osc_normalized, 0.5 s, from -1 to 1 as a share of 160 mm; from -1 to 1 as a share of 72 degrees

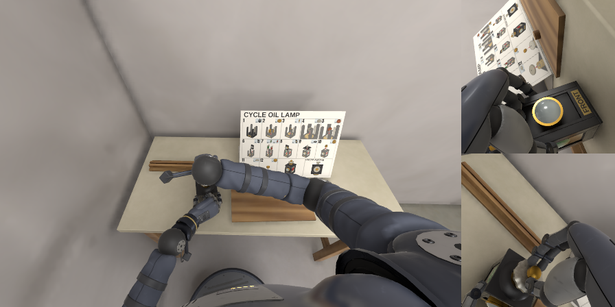R 472 3 161, 1 1 -100, 100 0 1, 15, tips 14 31 124, 24 60 125, 6 61 125, -10 42 56, -22 42 51. L 437 4 73, 89 -3 -45, 4 100 0, 44, tips 14 -8 124, 14 -89 125, 6 -45 63, -10 -43 56, -22 -41 51. Camera 124 -16 708, 61 -14 -78, -22 -97 0

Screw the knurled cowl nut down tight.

[-0.003, -0.009, -0.006, -0.004, 0.001, 0.813, 0.59, 0.010, -0.009, 0.000, 0.000, 0.014, 0.001, 0.000, 0.028, 0.003, 0.002, -0.006, 0.026, -0.003, -0.004, 0.017, 0.000, 0.001, 0.000, 0.000, 0.000, 0.000, 0.39, 0.000, 0.000, 0.000, 0.000, 0.000, 0.000, 0.000, 0.000, 0.000, 0.000, 0.000, 0.000, 0.000, 0.000, 0.000]
